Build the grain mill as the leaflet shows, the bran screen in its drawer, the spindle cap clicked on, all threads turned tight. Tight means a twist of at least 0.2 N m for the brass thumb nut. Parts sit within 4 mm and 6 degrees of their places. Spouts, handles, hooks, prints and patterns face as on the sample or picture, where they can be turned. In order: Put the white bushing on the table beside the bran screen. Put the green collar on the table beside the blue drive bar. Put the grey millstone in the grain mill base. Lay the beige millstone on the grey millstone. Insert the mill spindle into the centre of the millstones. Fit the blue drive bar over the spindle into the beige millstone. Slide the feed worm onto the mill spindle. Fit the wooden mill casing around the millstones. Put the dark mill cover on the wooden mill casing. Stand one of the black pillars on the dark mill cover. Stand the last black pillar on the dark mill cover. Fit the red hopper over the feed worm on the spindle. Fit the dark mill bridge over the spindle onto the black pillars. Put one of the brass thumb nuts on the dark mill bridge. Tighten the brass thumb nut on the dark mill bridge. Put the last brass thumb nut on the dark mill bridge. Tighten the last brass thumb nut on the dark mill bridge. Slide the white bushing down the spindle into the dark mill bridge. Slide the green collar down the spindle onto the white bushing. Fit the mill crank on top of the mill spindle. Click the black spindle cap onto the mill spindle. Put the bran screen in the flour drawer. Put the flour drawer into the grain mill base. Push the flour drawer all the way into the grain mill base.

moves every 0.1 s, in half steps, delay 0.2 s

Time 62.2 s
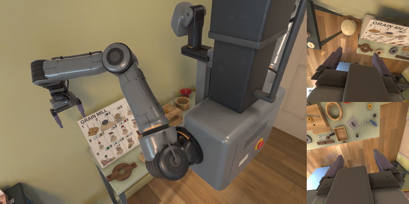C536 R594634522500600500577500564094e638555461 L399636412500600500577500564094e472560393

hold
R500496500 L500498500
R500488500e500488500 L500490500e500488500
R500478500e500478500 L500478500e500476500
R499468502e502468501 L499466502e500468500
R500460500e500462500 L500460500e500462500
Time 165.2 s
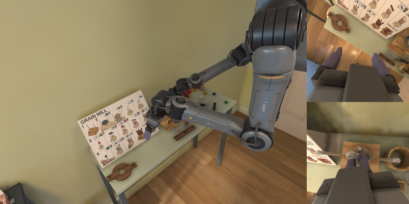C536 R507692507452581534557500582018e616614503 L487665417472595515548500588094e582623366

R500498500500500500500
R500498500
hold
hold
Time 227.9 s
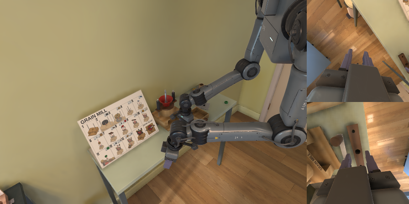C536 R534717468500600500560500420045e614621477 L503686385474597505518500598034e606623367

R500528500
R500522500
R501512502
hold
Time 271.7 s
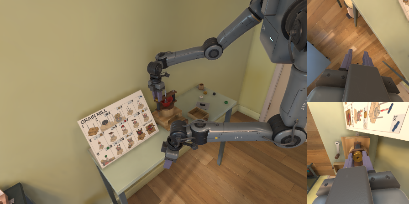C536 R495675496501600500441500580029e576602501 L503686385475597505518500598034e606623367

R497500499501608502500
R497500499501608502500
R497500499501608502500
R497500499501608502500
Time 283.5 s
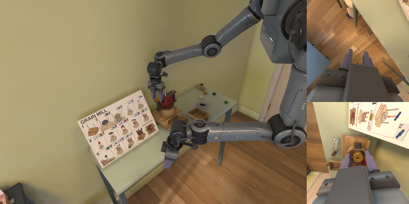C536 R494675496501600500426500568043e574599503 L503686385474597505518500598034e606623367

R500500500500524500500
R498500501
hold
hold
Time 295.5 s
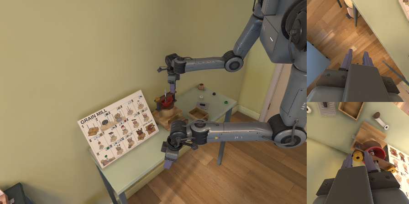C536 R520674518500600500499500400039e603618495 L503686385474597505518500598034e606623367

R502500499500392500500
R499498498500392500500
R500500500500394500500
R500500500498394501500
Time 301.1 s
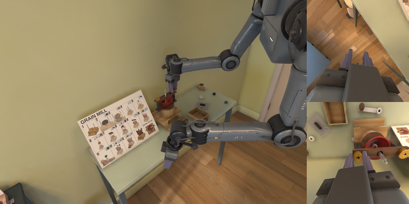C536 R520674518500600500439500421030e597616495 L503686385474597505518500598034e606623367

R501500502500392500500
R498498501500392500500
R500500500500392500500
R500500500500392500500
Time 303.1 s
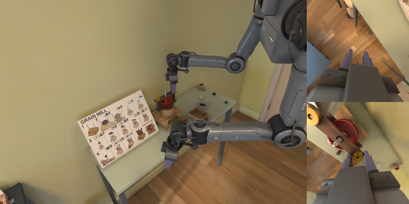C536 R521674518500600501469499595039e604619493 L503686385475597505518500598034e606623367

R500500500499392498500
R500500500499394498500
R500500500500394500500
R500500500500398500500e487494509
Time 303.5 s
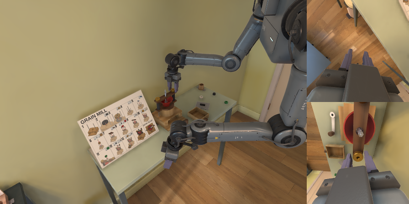C536 R521674518500600500409500541039e599617495 L503686385474597505518500598034e606623367

R500500500500420500500e496498500
R499500498500452500481e503502496
R500500500500494500500
R500500500500530500500
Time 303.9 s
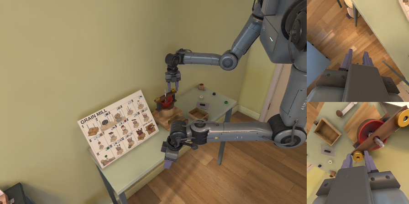C536 R520674518500600500402500482039e598616496 L503686385474597505518500598034e606623367

R502500499500568500500
R502500499500596500500
R499500498500606500500
R499500498500610500500
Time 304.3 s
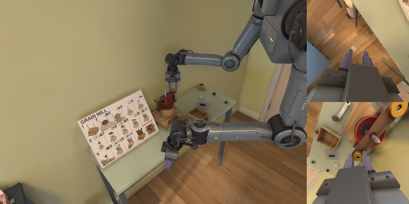C536 R521674518500600500404500527029e601618494 L503686385474597505518500598034e606623367

R499500498498610501500
R499500498498610501500
R499500498500610500500
R497500499500610500500
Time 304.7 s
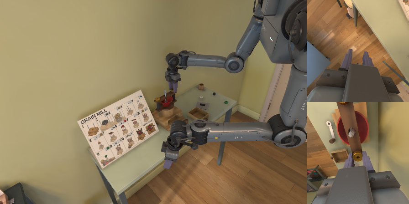C536 R521674518500600500455500590029e605619493 L503686385475597505518500598034e606623367

R498500501500610500500
R498500501501608502500
R498500501501608502500
R498500501500608500500
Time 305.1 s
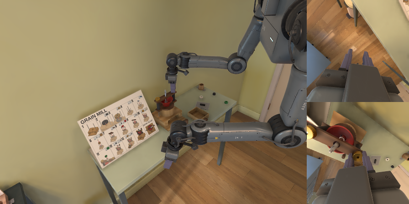C536 R521674518500600500537500593029e607620493 L503686385474597505518500598034e606623367

R498500501501608502500
R498500501501608502500
R499500503500608500500
R499500503500608500500
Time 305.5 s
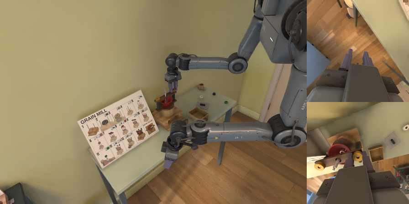C536 R521674518500600500594500535029e607620493 L503686385474597505518500598034e606623367

R499500503500608500500
R499500503500608500500
R501500502500608500500
R501500502500608500500
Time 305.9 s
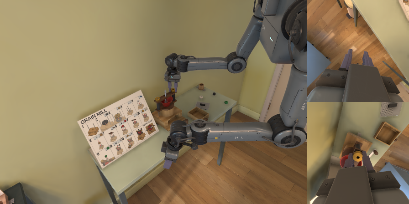C536 R520674518500600500589500455029e605619494 L503686385474597505518500598034e606623367

R501500502500608500500
R501500502500608500500
R501500502500608500500
R503500501500608500500
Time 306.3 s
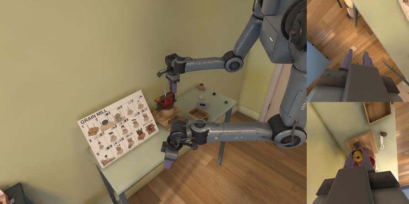C536 R520674518500600500526500403029e600617495 L503686385474597505518500598034e606623367

R503500501500606500500e490494498
R502500499500602500500e495498498
R502500499500580500500e496498502
R502500499500550500500
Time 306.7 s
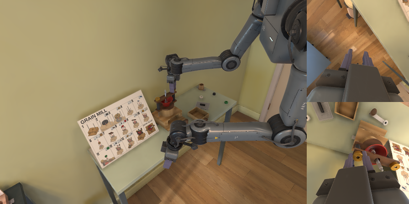C536 R520674518500600500448500415029e597616495 L503686385474597505518500598034e606623367

R502500499500524500500
hold
hold
R502500499500482500510
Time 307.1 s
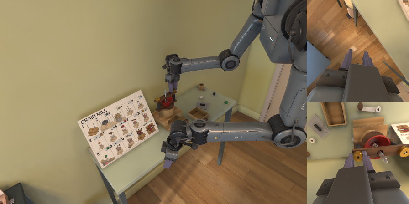C536 R520674518500600500429500430028e596616495 L503686385474597505518500598034e606623367

R502500499500460500500
R502500499500430500500
R502500499502402499500
R500500500502390499500
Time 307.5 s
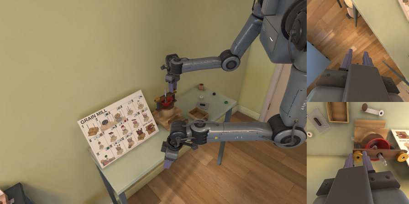C536 R520674518500600500452500412039e598616495 L503686385474597505518500598034e606623367

R500500500500390500500
R500500500498392501500
R500500500498394501500
R500500500500394500500
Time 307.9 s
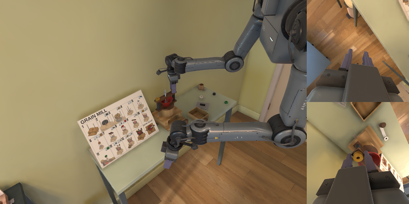C536 R521674518500600500534500406038e603618495 L503686385475597505518500598034e606623367

R500500500500392500500
R500500500500392500500
R500500500500392500500
R500500500500392500500
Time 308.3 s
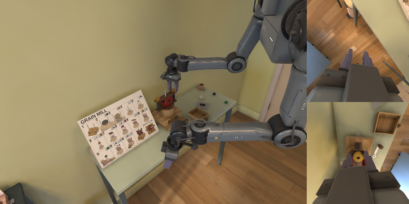C536 R521675518500600500592500461038e607620494 L503686385474597505518500598034e606623367

R500500500498392501500
R500500500498392501500
R500500500500394500500
R500500500500394500500
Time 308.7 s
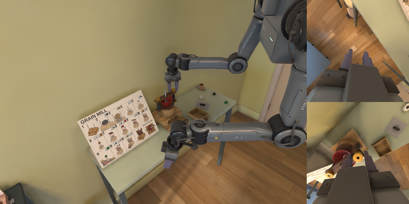C536 R521674518500600500590500543038e608620493 L503686385474597505518500598034e606623367

R500500500500392500500
R500500500500392500500
R500500500500392500500
R500500500500392500500e481494503
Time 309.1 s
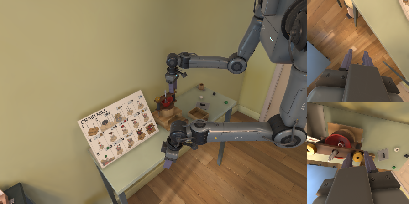C536 R521675518500600500530500595038e607620493 L503686385474597505518500598034e606623367

R500500500500394500500
R500500500500394500500
R500500500500392500500
R500500500502392499500
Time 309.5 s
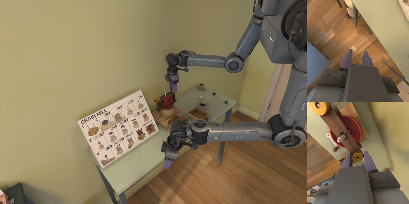C536 R521675518499600500450500586038e603618494 L503686385474597505518500598034e606623367

R498500501502392499500
R500500500499394498500
R500500500499398498500e485492506
R499500498500420500500
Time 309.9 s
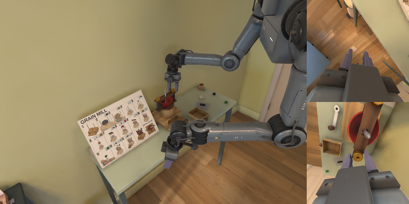C536 R521675518500600500402500521038e598616496 L503686385474597505518500598034e606623367

R501500497500452500481e503502496
R500498500500494500500
R500500500500530500500
R500500500500568500500
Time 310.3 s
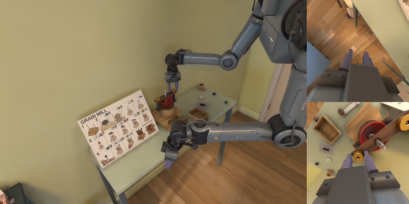C536 R521674518500600500401500484038e598616496 L503686385474597505518500598034e606623367

R500500500500596500500
R499500498500606500500
R500500500500608500500
R500500500501610502500
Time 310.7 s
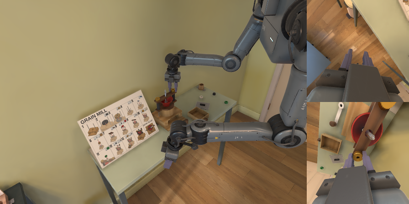C536 R521674518500600500412500547029e602618494 L503686385475597505518500598034e606623367

R500500500501610502500
R499500498501608502500
R498500501501608502500
R498500501501608502500
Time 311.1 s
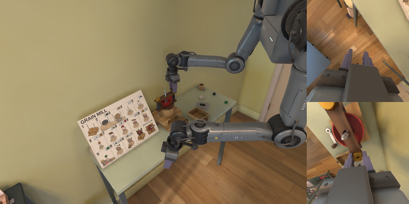C536 R521675518500600500476500597029e606619493 L503686385475597505518500598034e606623367

R498500501501608502500
R498500501501608502500
R498500501501606502500
R498500501500608500500
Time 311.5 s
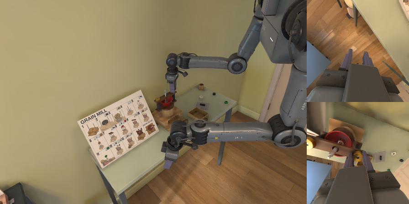C536 R521675518500600500556500583029e608620493 L503686385474597505518500598034e606623367

R498500501500608500500
R499500503502608499500
R499500503502608499500
R499500503500608500500
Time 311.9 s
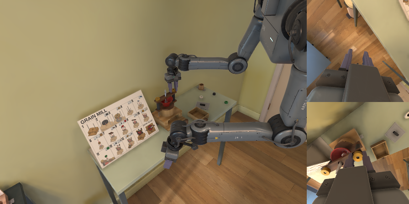C536 R521675518500600500599500515029e607620493 L503686385474597505518500598034e606623367

R501500502500608500500
R501500502500608500500
R501500502500608500500
R501500502500606500500
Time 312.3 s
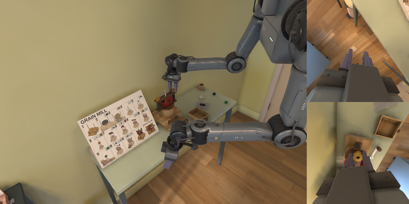C536 R520675518500600500578500437029e604619494 L503686385474597505518500598034e606623367

R501500502500606500500
R501500502500608500500
R503500501500608500500
R503500501500608500500e487494498
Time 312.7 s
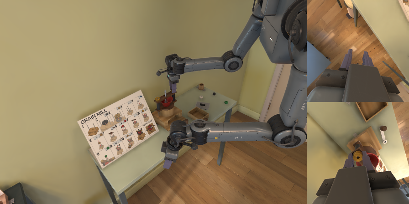C536 R520675518500600500506500400029e599617495 L503686385474597505518500598034e606623367

R502500499500604500500e497498499
R502500499500578500500
R502500499500550500500e496498500
R502500499500524500500
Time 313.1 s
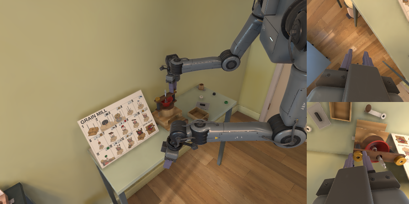C536 R520675518500600501437500422029e596616495 L503686385474597505518500598034e606623367

hold
R502500499500500500500
hold
R502500499500496500510
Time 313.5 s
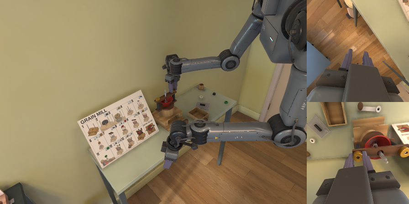C536 R520675518500600501429500430029e596615494 L503686385474597505518500598034e606623367

R502500499500480500500
R502500499500460500500
R502500499500430500500
R500500500500404500500
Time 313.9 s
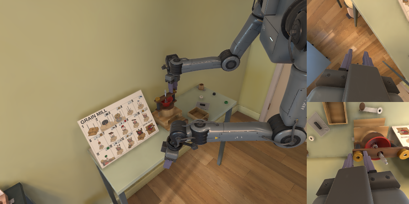C536 R521675518500600501440500420039e597616495 L503686385474597505518500598034e606623367

R500500500500394500500
R500500500500392500500
R500500500500392500500
R500500500500392500500
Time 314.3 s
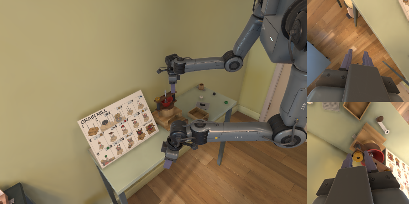C536 R521675518500600501513501401039e603618495 L503686385474597505518500598034e606623367

R500500500498392501500
R500500500498392501500
R500500500500394500500
R500500500500394500500
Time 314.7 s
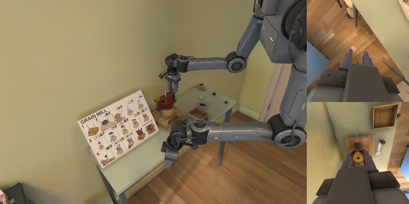C536 R521675518500600500582500443039e606619494 L503686385474597505518500598034e606623367

R498500501500392500500
R500500500500392500500
R500500500500392500500
R500500500500392500500
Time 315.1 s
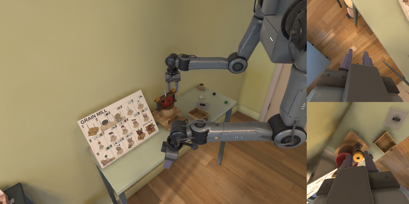C536 R521675518500600500597500523039e608620493 L503686385474597505518500598034e606623367

R500500500500394500500
R500500500500394500500
R500500500500392500500
R499500498499392498500
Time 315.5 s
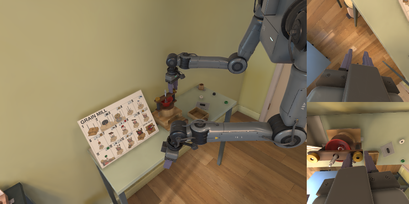C536 R521675518500600500549500587039e607620493 L503686385474597505518500598034e606623367

R499500498499392498500
R500500500500392500500
R501500502500392500500e480492509
R501500502500394500500
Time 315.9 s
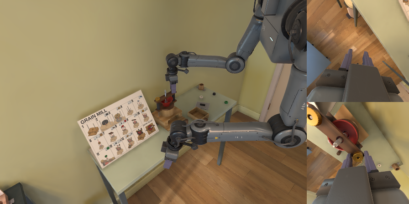C536 R521675518500600500468500595039e605619493 L503686385474597505518500598034e606623367

R498498501500394500500
R499500498500392500500
R500500500500392500500
R500500500499398498481e482494509
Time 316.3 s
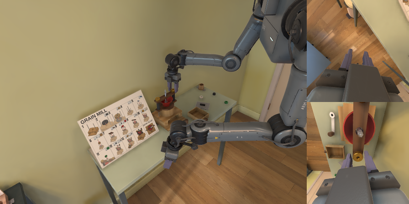C536 R520675518499600500409499540039e600617496 L503686385474597505518500598034e606623367

R500500500499422498500
R502500499500450500500e498500501
R500500500500476500500
R500500500500492500500
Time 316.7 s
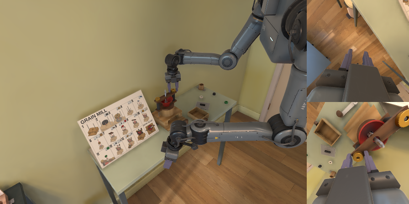C536 R521675518500600500402500481039e598616497 L503686385474597505518500598034e606623367

R500500500
hold
hold
hold
R500500500500518500500
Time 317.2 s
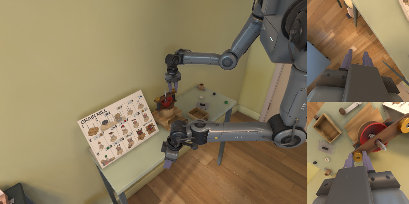C536 R521675518500600500403500478028e597616497 L503686385474597505518500598034e606623367

R500500500500540500500
R500500500500570500500
R500500500500594500500
R500500500500602500500
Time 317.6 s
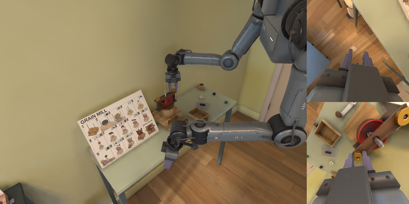C536 R521675518500600500400500508028e599617496 L503686385474597505518500598034e606623367

R500500500500604500500
R500500500500606500500
R500500500500606500500
R500500500500604500500
